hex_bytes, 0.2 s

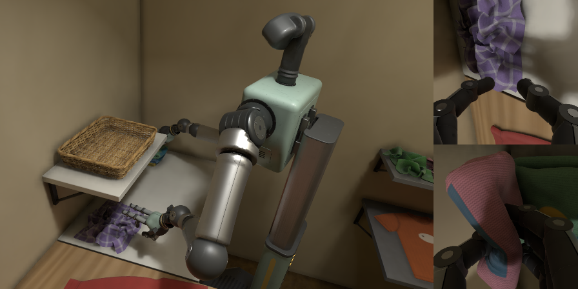R -243 904 1406, -73 64 26, 62 77 -16, 4, tips 0 -11 144, 23 4 145, 0 11 148, -23 3 145. L -178 937 793, -65 71 29, 64 71 -30, 24, tips 0 22 145, 23 -99 132, 0 -20 146, -23 -102 129. Base. Camera 1833, 7 53 84, 99 -13 0

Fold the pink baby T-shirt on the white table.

7FD80F7FE800800800FFF800800800800800800800800800800800800800800800800800800CEE800800800800800800800800800800800800800800800
